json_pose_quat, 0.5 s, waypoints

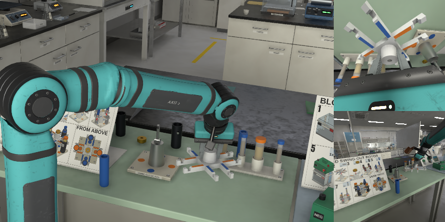R 471 -430 915, 39 -1 -92, 2 100 0, 39. Camera -808 -219 1570, 92 -5 -38, -3 -100 6
{"arm": {"position": [0.471, -0.430, 0.915], "rotation": [0.201, 0.010, 0.980, -0.003], "gripper": 0.039}}

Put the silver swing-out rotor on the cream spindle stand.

{"arm": {"position": [0.574, -0.287, 1.024], "rotation": [0.193, 0.301, 0.932, -0.066], "gripper": 0.029}}
